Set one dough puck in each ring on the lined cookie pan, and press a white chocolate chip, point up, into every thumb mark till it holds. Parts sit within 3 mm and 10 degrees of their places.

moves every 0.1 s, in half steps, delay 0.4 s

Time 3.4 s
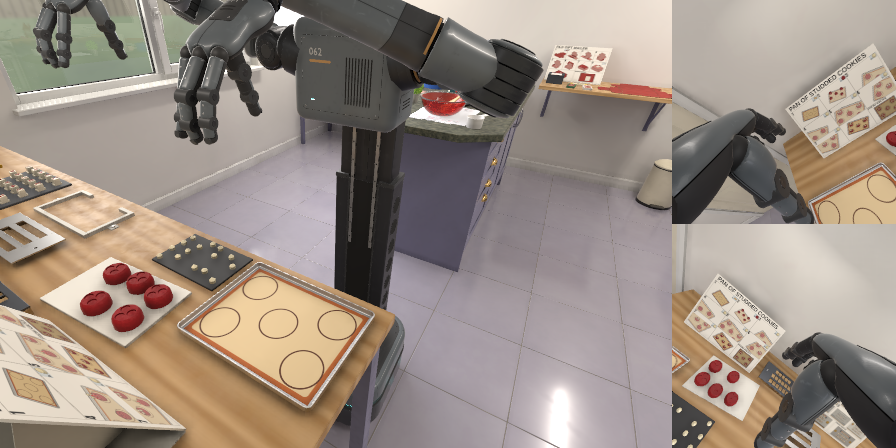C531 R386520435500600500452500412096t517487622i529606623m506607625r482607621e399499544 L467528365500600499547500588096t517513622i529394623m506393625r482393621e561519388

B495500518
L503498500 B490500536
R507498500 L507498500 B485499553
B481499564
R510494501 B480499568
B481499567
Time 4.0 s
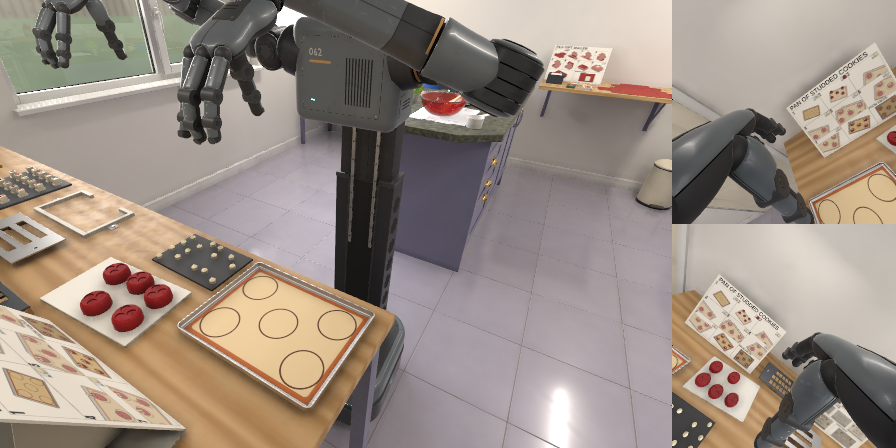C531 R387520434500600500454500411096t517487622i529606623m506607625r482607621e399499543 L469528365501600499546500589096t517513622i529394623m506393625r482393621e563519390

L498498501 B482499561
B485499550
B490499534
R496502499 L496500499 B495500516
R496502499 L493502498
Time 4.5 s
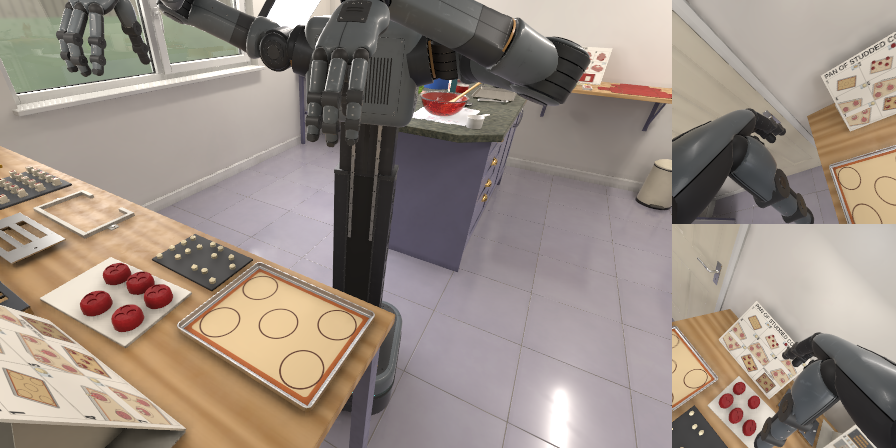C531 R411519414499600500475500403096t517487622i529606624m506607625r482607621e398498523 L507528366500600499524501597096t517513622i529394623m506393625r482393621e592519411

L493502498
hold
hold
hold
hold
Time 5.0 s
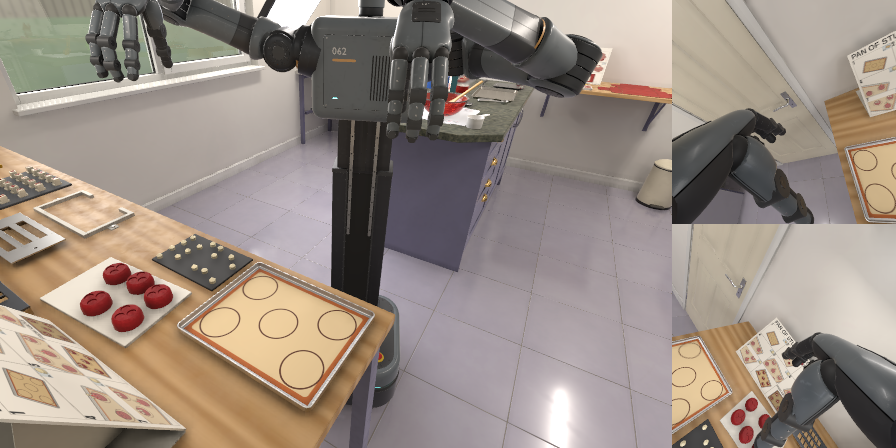C531 R424519407499600500486500401096t517487622i529606623m506607625r482607621e399498514 L525528370500600499513501599096t517513622i529394623m506393625r482393621e604519424

hold
hold
hold
hold
hold
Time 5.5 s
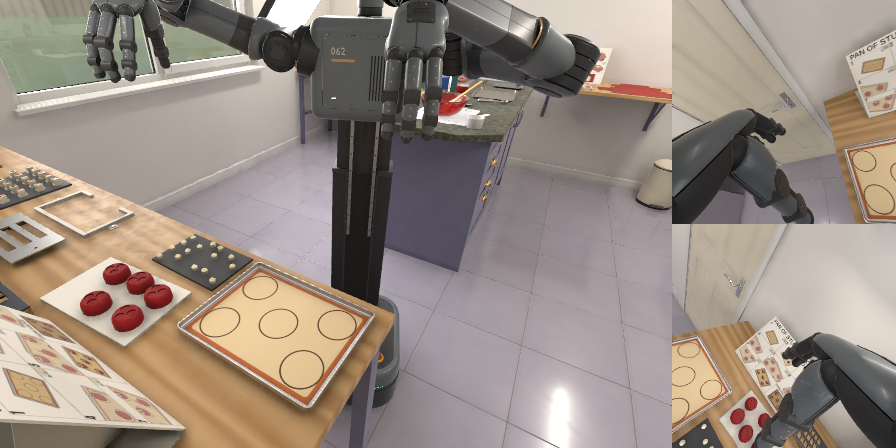C531 R423519408499600500485500401096t517487622i529606623m506607625r482607621e399499514 L523528370501600499514501599096t517513622i529394623m506393625r482393621e603519424

Rr501487501
Rr503461495
Rr505440469
Rr503451452
Rr501477455
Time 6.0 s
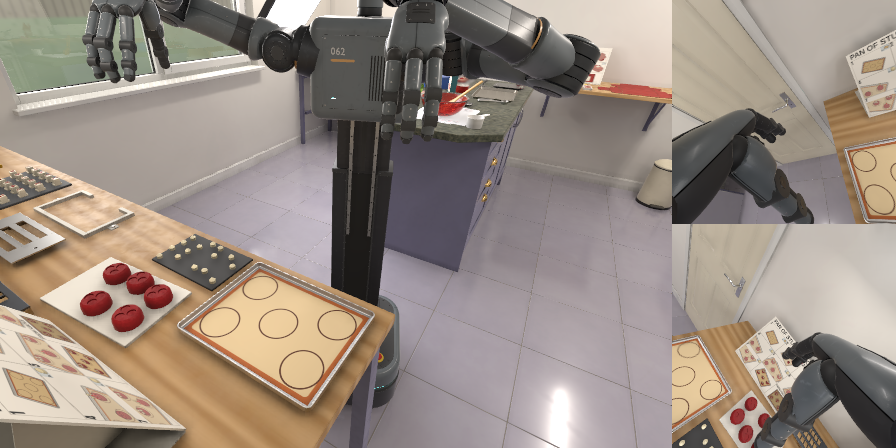C531 R423519407499600500486500401096t517487622i529606624m506607625r482607621e399499514 L523528369501600499514500599096t517513622i529394623m506393625r482393621e603519424

hold
hold
R494510500t500501500i500499500m500499500r500500497 L522500510
R485524501t500506502i499494501m500493500 L546500519
R477542499500498500500t500512502i499489501m500488500 L569498526500496500500
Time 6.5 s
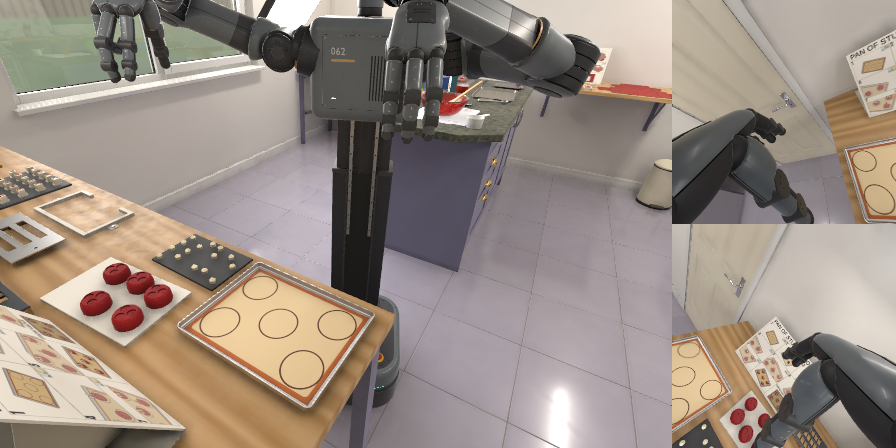C531 R423519407499600500486500401096t517487622i529606623m506607625r487540576e399498514 L523528369501600499514500599096t517513622i529394623m506393625r482393621e603519424

R468556498500494500500t500513501i499493501m500488500 L585498533500494500500
R460576494500494500500t500504500i500495500m500495500 L594500536500492500500
R456590489500494500500t500502499i500496500m500496500 L597500540503490501500
R456598483500492500500t500502500i500498500 L599500539503490501500
R459596478498492501500t500511501i500496501m500494500r500500498e499502504 L597500538502490499500e575482587
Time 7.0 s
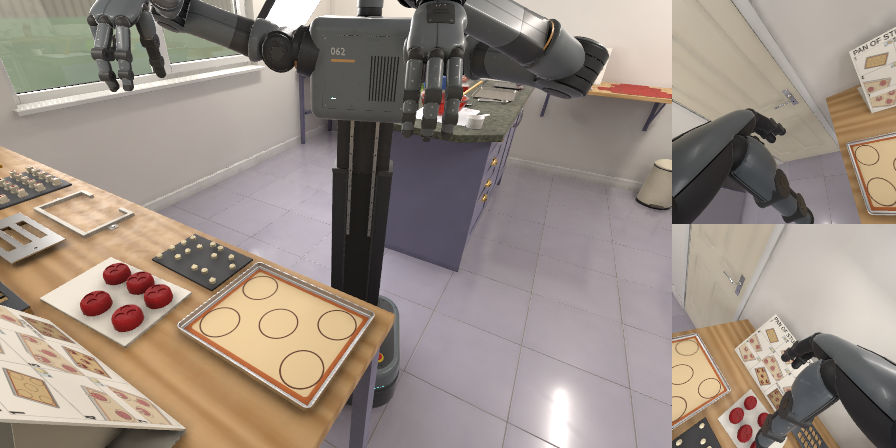C531 R420524407499600500486500401090t517493624i528599625m506600625r487540567e397503515 L532528373501600499513501599096t517513622i529394623m506393625r482393621e611520427

R470580478498494501500t500501500i500499500m500499500r500500501e503484497 L584500531502492499500
R481562481500496500500m500501500r500500501e505472490 L568498526500492500500
R485552480500496500500r500500501e506466485 L556500522500494500500
R484550482e501486485 L551500519502494499500
R484544482498498501500 L545500517502496499500
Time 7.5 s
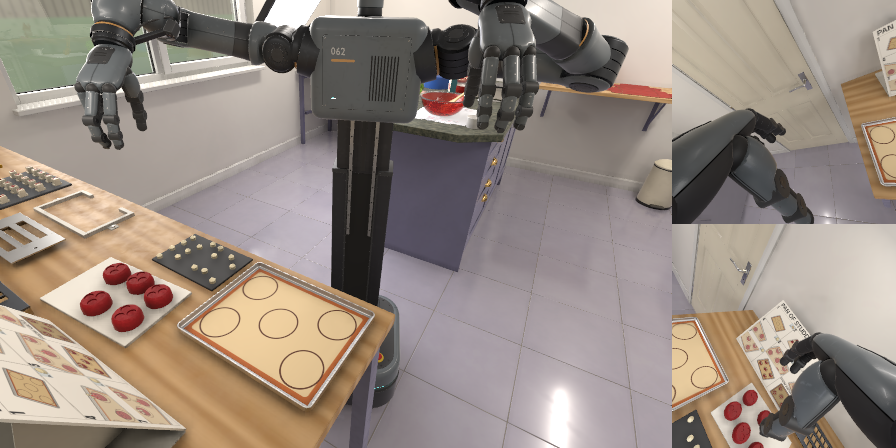C531 R409548403500600500493500400072t517503624i528592625m506591625r487540566e396511517 L558528383500600499504501600096t517513622i529394623m506393625r482393621e632520446

R491540484497496499500 L541500516500496500500e519460565
R491538486 L541498516501494502500e515450573
R491538486500498500500 L537498517e512474557
R492540484501496502500 L539500517500496500500
R489562472500496500500 L557502521500494500500
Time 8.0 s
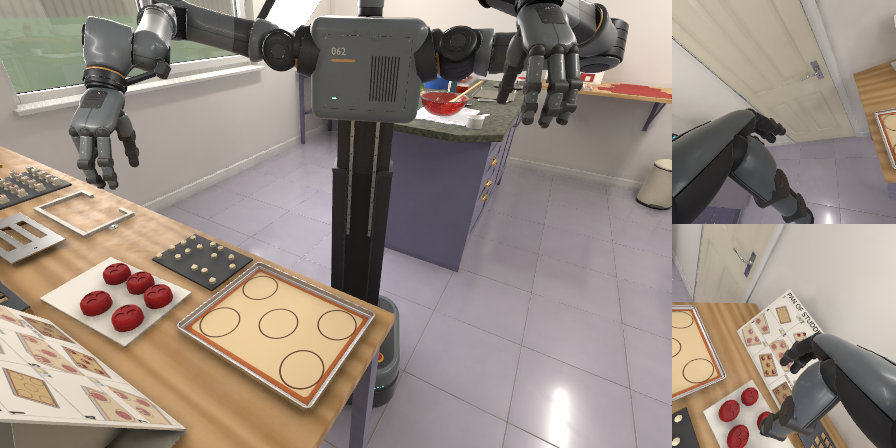C531 R404563399499600500497500400074t517502624i528592625m506592625r487540567e396508513 L573528389500600500499500600096t517513622i529394623m506393625r482393621e643513464

R487588460500494500500 L578502525502492499500
R489600455500492500500 L573502524502492499500
R489600455498492501500 L557502521501492497500
R489600459498492501500 L537500517
R490600463498494501500 L521500512
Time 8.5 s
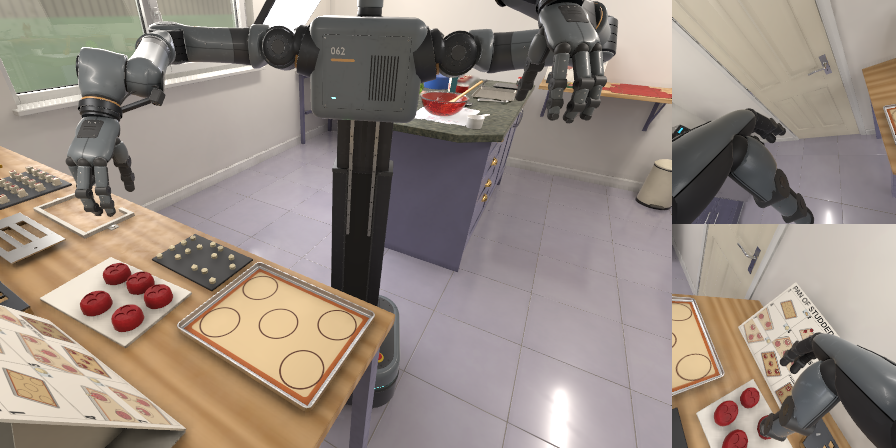C531 R401575394500600500500500400074t517502624i528592625m506592625r487540567e394523508 L584528394500600499495501600096t517513622i529394623m506393625r482393621e647516475

R491598467498494501500
R493590473498494501500
R494574483498494501500
R497558490
R497538497498498501500
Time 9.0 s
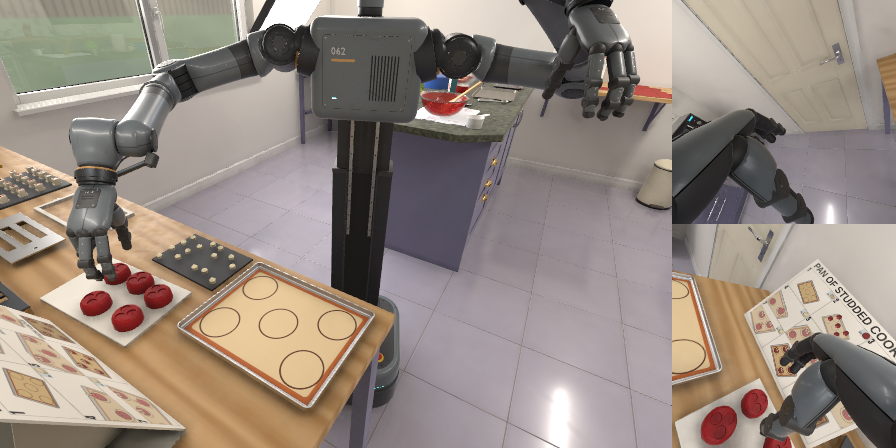C531 R399602383501600501507501400074t517502624i528592625m506592625r487540567e398544495 L598528399500600500490500599096t517513622i529394623m506393625r482393621e648531479

R498522501
hold
R500502500
hold
hold
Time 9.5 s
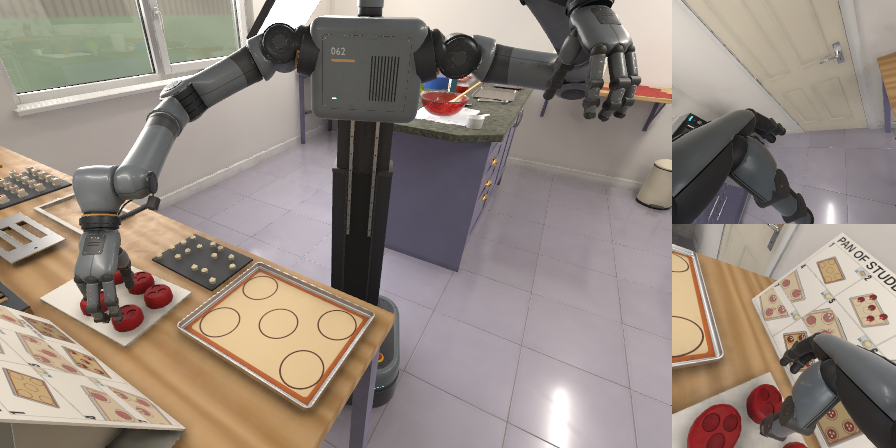C531 R398621378501600500512500401074t517502624i528592625m506592625r487540567e404553488 L598528399500600500490500599096t517513622i529394623m506393625r482393621e647531479

R497514503t500505500i500496500m500495500
R493530504
R495540504t500505500i500496500m500495500
R496540501t500505500i500496500m500495500
R498534501t500505500i500495500m500495500
R500524500t500504500i500495500m500495500
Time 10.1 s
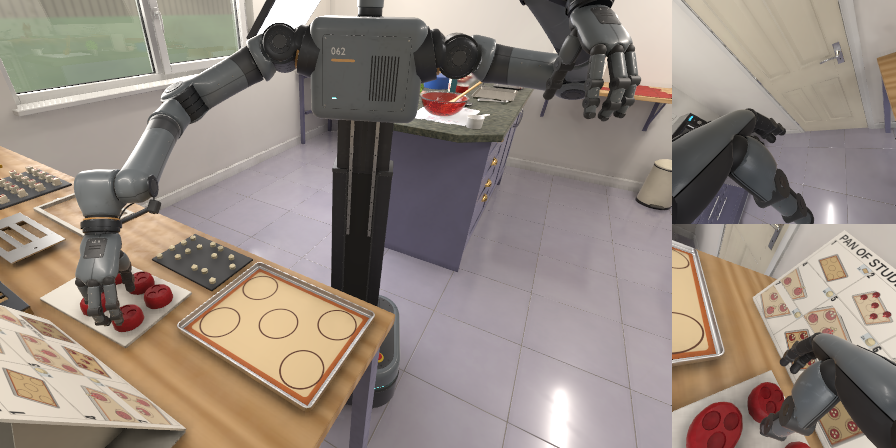C531 R397623378500600500512500401072t517503624i528591625m506591625r487540567e404554488 L598528399500600500490500599096t517513622i529394623m506393625r482393621e647531479

R500512500t500504500i500495500m500495500
Rt500504500i500495500m500495500
Rt500504500i500495500m500495500
Rt500499500i500499500m500498500
Rt500504500i500499500r500500499
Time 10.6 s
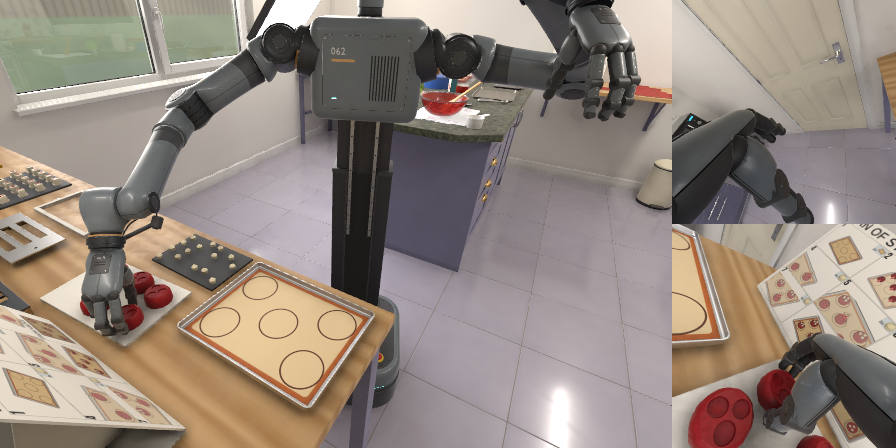C531 R396632379501600500512500401056t517510624i527584625m506582625r487540567e407558486 L598528399500600500490500599096t517513622i529394623m506393625r482393621e647531479

Rt500506500i500499500r500500497
Rt500507500i500498500m500498500
Ri500497499m500497499r500500497
Ri500496499m500496499r500500497
Rr500500497
Ri500497500
